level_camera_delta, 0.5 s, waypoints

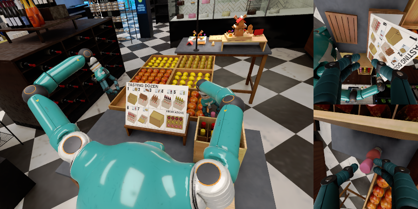R 288 723 783, 34 94 -2, -94 34 4, 35, tips 0 -27 145, 12 26 146, -12 26 147. L -291 475 778, 47 87 -15, 31 -1 95, 26, tips 0 22 146, 12 -21 147, -12 -21 147. Base. Camera 902, -7 61 79, 99 11 0

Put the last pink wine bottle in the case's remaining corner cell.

R500500500500500500473t500509500i500491500m500489499 L500501500500500500501t500500500i500500500m500500500
